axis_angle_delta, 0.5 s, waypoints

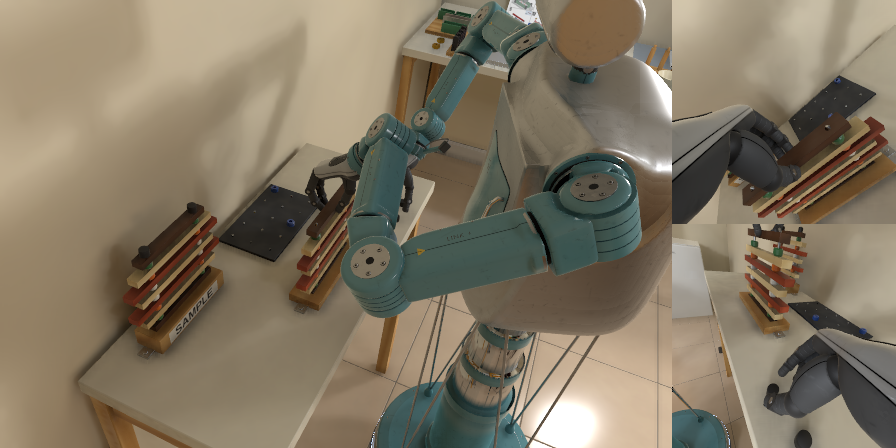R 260 -257 33, -19 46 -87, 92 38 -1, 17, tips 15 24 125, 16 70 126, 6 43 74. L 409 -41 193, 0 0 -100, -96 29 0, 18, tips 14 -31 124, 21 -63 125, 4 -64 125. Camera 353 841 892, 4 -76 -65, -99 -10 6

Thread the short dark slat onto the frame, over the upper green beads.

right position: -0.1 0.4 -1.1; rotation: 0.03 -1.00 -0.03 0.5; gripper: 1.7; thumb: 0.0 0.0 0.0; index: 0.0 0.0 0.0; middle: 0.0 0.0 0.0
left position: 0.0 0.0 -0.6; rotation: -0.59 0.13 0.80 0.3; gripper: 3.0; thumb: 0.0 0.8 0.0; index: 0.0 -0.8 0.0; middle: 0.0 -0.8 0.0
